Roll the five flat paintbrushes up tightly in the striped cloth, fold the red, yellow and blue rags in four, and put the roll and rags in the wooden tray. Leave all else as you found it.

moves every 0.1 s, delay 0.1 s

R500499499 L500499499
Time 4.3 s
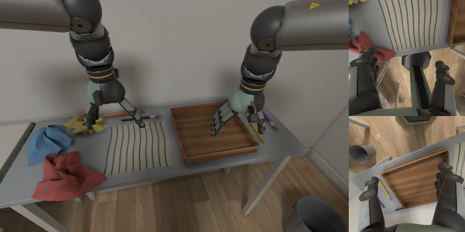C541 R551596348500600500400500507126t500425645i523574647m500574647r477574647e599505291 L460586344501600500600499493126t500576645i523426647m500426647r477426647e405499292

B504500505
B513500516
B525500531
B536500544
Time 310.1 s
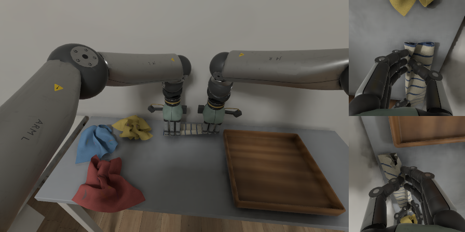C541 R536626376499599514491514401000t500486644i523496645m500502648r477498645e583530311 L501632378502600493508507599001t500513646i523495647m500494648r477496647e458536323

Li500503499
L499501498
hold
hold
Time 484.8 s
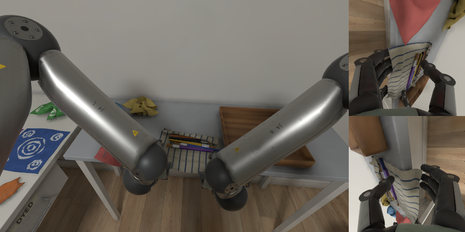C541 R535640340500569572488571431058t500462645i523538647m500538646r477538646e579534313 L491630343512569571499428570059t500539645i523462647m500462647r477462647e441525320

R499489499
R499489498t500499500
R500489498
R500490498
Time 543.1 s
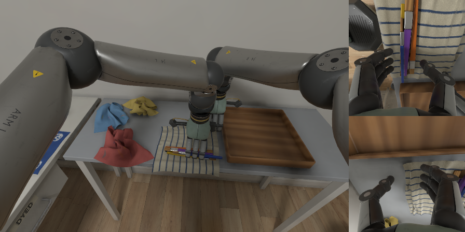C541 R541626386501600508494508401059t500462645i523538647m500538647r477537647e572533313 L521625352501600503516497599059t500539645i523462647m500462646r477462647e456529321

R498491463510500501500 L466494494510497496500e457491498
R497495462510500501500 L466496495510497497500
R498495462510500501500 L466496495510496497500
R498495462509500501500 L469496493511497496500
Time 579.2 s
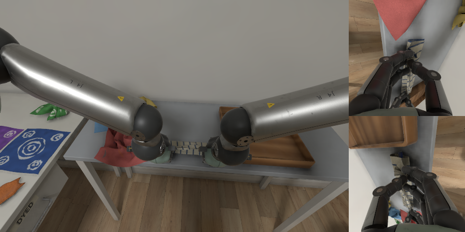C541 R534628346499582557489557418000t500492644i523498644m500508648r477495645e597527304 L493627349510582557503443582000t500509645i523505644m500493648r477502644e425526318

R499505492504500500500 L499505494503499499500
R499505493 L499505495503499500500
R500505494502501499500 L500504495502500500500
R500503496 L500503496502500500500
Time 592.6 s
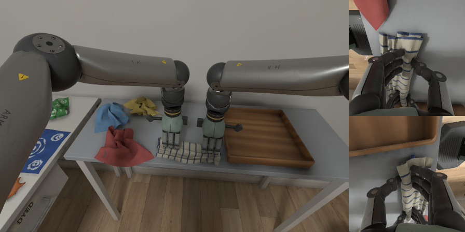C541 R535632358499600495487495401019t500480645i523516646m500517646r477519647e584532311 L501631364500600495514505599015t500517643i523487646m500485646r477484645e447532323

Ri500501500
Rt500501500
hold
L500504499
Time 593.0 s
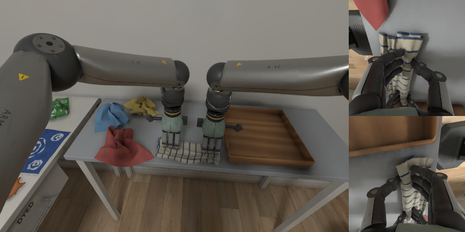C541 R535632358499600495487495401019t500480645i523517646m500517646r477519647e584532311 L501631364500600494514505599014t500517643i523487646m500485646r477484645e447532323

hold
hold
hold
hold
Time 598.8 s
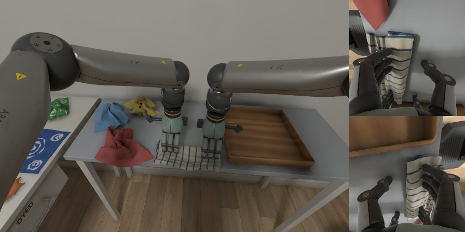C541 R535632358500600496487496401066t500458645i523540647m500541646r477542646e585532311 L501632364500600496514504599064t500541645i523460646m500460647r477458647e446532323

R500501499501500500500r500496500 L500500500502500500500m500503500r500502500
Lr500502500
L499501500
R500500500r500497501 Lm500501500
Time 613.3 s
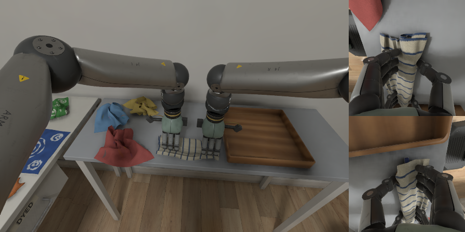C541 R535634360500600499487499401041t500469645i523526646m500528647r477528647e585533311 L501633365500600498513502599037t500530645i523478646m500475647r477475647e446533323

R500497499 L500496498
R499497499t500507498 L500496498
R499496499t500507498 L500496499
R499496499 L500496499
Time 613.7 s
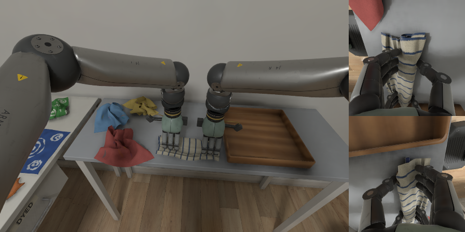C541 R535633360500600499487499401038t500470645i523525646m500526646r477528647e585533311 L501632365500600498513502599036t500529645i523478646m500475647r477474647e446532323

R500497499i500498499m500496499 L500496499
R500497499t500507498r500496499 L500497499
R500497499t500508498m500495499 L499497499
Rt500509498i500498500m500494499r500495499 L499497499
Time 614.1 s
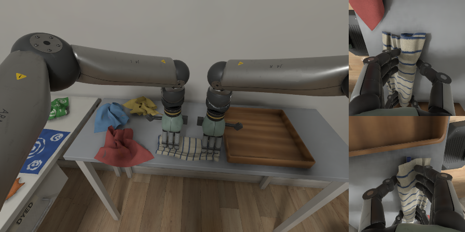C541 R535631360500600499487499401038t500472644i523523646m500527647r477526646e585532310 L501631365500600498513502599036t500529645i523478646m500475647r477474647e446532322

R500498498t500509498
Rt500510498i500498500m500493499r500494499
R500499499t500510498i500498500
Rr500493499
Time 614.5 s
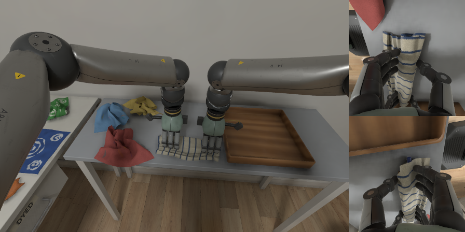C541 R535631360500600499487499401036t500473644i523521646m500527647r477527647e585532310 L501631365500600498513502599036t500529645i523478646m500475647r477474647e446531322

Rt500510498i500498500m500492498
Rt500510497m500491498r500492498
hold
Rt500511497
hold
R500499499 L500498499
R500497499 L500497499
R500495500 L500495500
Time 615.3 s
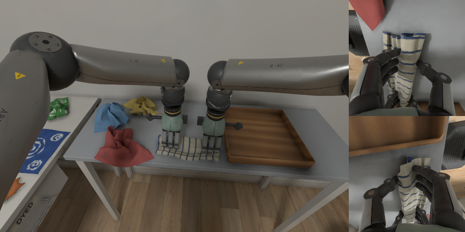C541 R535631360500600499487499401036t500474645i523520646m500527647r477527647e585532310 L501630365500600498513502599037t500529645i523478646m500475647r477474647e446531322

R500494501 L500493501
R500492501 L500492501
R500491501 L500491501
R500491501 L500491502
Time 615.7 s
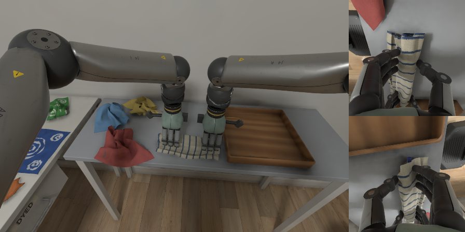C541 R535628361500600499487499401036t500474645i523520646m500527647r477527647e585531310 L501628366500600498513502599037t500530645i523478646m500475647r477474647e446530322

R500492501 L500491502
R500492501 L499491501500499500500
R500491501500500499500 L499491501
R500491501 L499491501
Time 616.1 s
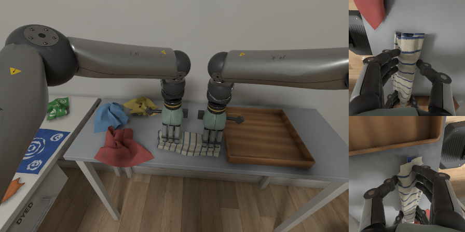C541 R535625362500600499487499401036t500474645i523520646m500527647r477527647e584529310 L501624367500600498513502599037t500529645i523478646m500475647r477474647e447529321

R500492501 L500491502
R501492501 L500491502
R501492501 L500491502
R500492501 L499492501
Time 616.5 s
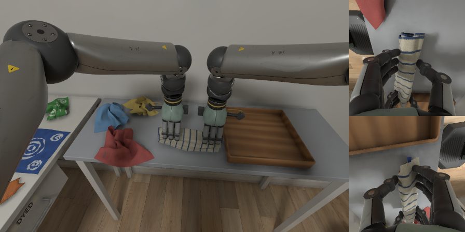C541 R536622363500600499487499401036t500474645i523520646m500527647r477527647e583527309 L501621368500600498513502599037t500529645i523478646m500475647r477474647e448527321

R500494501 L499494500
R500495500i500498499m500496499r500490498 L499495500
hold
R500498499i500498500
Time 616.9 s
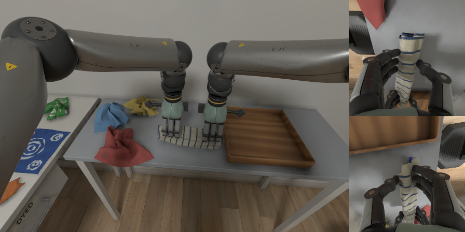C541 R536619364500600499487499401027t500476644i523519645m500521646r477528647e582526309 L501619369500600498513502599037t500529645i523478646m500475647r477473647e448526320

Rt500510497
hold
Rm500497500
hold
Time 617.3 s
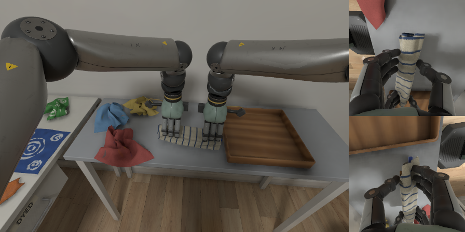C541 R536619364500600498487499401027t500476644i523519646m500520646r477528647e582526309 L501619369500600498513502599037t500529645i523478646m500475647r477473647e448526320

hold
Rm500497499
Rr500489497
hold
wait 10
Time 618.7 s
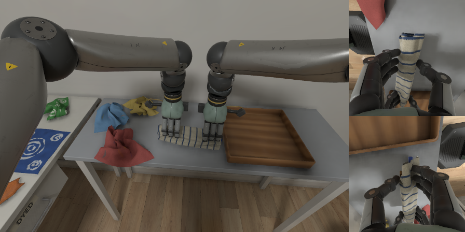C541 R536619364500600498487499401026t500476644i523518646m500519646r477528647e582526309 L501619369500600498513502599037t500529645i523478646m500475647r477473647e448526320

hold
hold
hold
hold
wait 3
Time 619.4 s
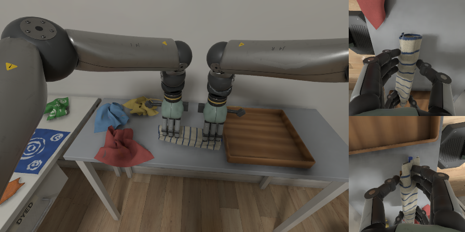C541 R536619364500600498487499401026t500476644i523518646m500519646r477528647e582526309 L501619369500600498513502599037t500529645i523478646m500475647r477473647e448526320

hold
hold
hold
hold
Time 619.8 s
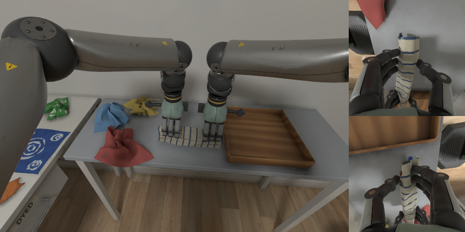C541 R536619364500600498487499401025t500476644i523518646m500519645r477528647e582526309 L501619369500600498513502599036t500529645i523478646m500475647r477473647e448526320

hold
hold
Rr500488498
Rt500509498i500499500m500498500
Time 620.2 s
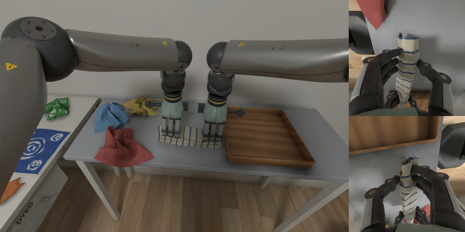C541 R536619364500600499487499401023t500478644i523518646m500519645r477526647e582526309 L501619369500600498513502599036t500529645i523479646m500475647r477473647e448526320

Rt500505499m500498500
Rt500502500
Rt500500501r500499500
Rt500499501m500500501
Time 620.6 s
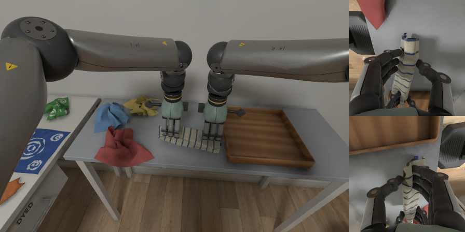C541 R536619364500600499487499401017t500483643i523517645m500517645r477517646e582526309 L501619369500600498513502599034t500528644i523481645m500476647r477472647e448526320

Ri500501501r500500501
hold
Rt500501500
hold
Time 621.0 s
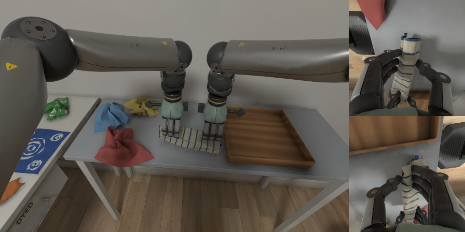C541 R536619364500600499487499401019t500480644i523518646m500517646r477517646e582526309 L501619369500600498513502599029t500525644i523482645m500478646r477475647e448526320

Rt500496501i500503500m500505500r500504500 Lt500495499i500503500m500504499r500504499
Lt500505503i500498501m500498501r500498501
Ri500503500
Lt500501502i500499501m500500501r500500501
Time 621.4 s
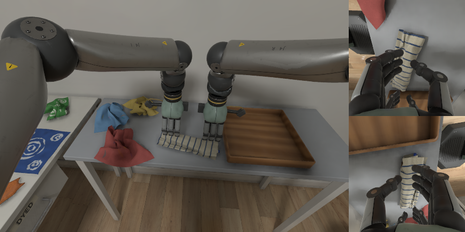C541 R536619364500600499487499401024t500479645i523520646m500520646r477520647e582526309 L501619369500600498512502599016t500517642i523484645m500483645r477482645e448526320

Lt500502501i500498501m500499501r500499501
Lt500499500i500500501m500501500r500500501
Lt500501500i500499500m500499500
Lt500501501i500499500m500499500
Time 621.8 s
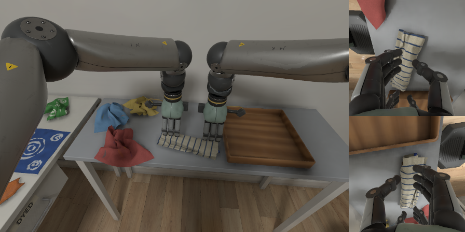C541 R536619364500600499487499401027t500477645i523521646m500522646r477521647e582526309 L501619369500600498512502599021t500521644i523481646m500481646r477480647e448526320

hold
hold
hold
hold
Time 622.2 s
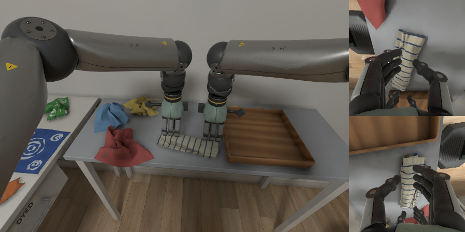C541 R536619364500600499487499401027t500477645i523521646m500522646r477521647e582526309 L501619369500600498512502599023t500522645i523481646m500481646r477480647e448526320

hold
hold
hold
hold
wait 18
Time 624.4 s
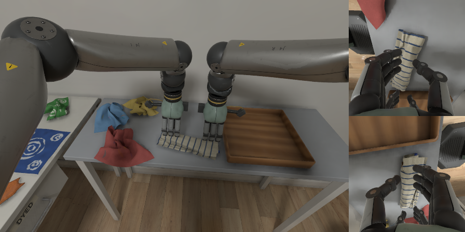C541 R536619364500600499487499401027t500477645i523521646m500522646r477521647e582526309 L501619369500600498512502599023t500522645i523480646m500481646r477480647e448526320

hold
hold
hold
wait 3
Rt500497500i500502500m500502500r500502500 L497498499t500502500i500498500m500497500r500498500
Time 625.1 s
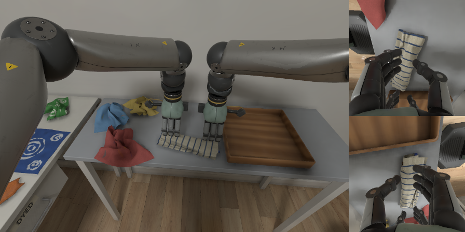C541 R536619364500600499487499401027t500477645i523521646m500522646r477521647e582526309 L501619369500600498512502599023t500522645i523480646m500481646r477480647e448526320

Rt500494500i500506500m500505500r500506500 L495497499t500505500i500494500m500494500r500494500
Rt500491500i500509500m500508500r500509500 L490495498t500509500i500491500m500491500r500491500
Rt500489500i500511500m500511500r500511500 L486494498t500511500i500489500m500489500r500489500
R498499499t500488500i500511500m500512500r500512500 L482493498t500512500i500489500m500489500r500489500
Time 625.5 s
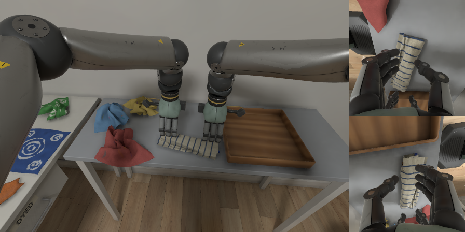C541 R536619364500600499487499401039t500471645i523528647m500528646r477528647e582526309 L498618369500600498512502599035t500527645i523474647m500474646r477474647e446525320

R496499499t500488500i500511500m500512500r500512500 L479492497t500511500i500490500m500490500r500490500
R493500500500502500500m500508500r500508500 L478492496501500500500
R490501501500503500500 L479493494503499499500
R487501501500504500500 L479494493504499499500
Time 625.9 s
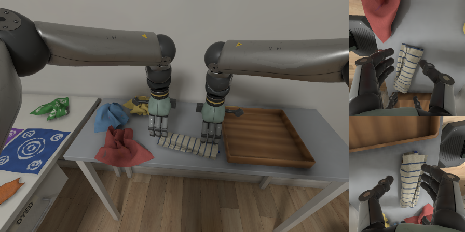C541 R534620364500600499485499401063t500459645i523540647m500540647r477540647e581526309 L489615368500600500512500599057t500538645i523463647m500463646r477463647e438523319

R485501502501504500500 L479494492504499500500
R485501502501504500500 L479494491504499500500
R485501502500505500500e483500502 L479494492504499499500
R485501502500505500500e481497501 L479494492504499499500e476495490
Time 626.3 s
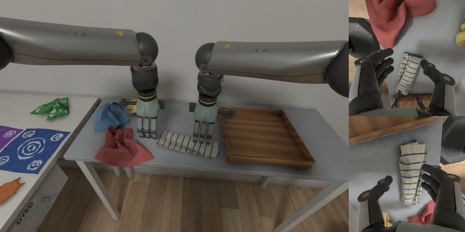C541 R527620365500600499479499402065t500458645i523540647m500541646r477541647e576528311 L480612365501600506511494599059t500539645i523463647m500463646r477462647e425520316

R486502502501504500500e482499502 L479494492504499500500
R488505501501503500500 L480494492504499500500
R490509501 L480495492504499500500
R492511500500501501500 L482495493504499500500
